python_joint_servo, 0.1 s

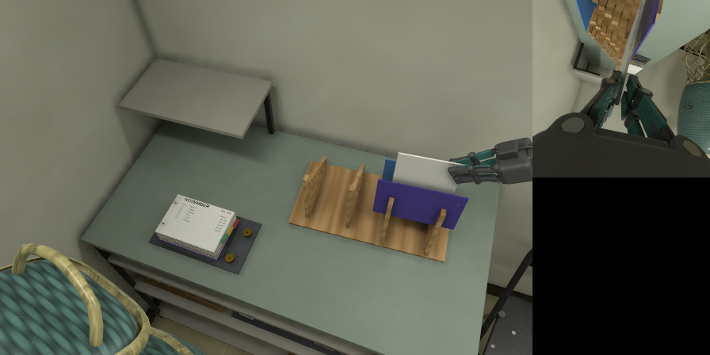R joints 111 64 69 82 -26 -80 97, 773 -391 385, -6 82 -56, -100 -6 1, 12. Torso joints 711. Base. Camera 91 -293 1213, 51 31 -80, 39 -92 -11
arm.servo_j([1.939, 1.123, 1.200, 1.431, -0.448, -1.390, 1.684])
arm.gripper.move(0.012)
torso.move(0.711)
base.move(0.000, 0.000, 0.000)

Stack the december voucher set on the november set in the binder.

arm.servo_j([2.002, 1.099, 1.181, 1.469, -0.605, -1.394, 1.777])
torso.move(0.709)
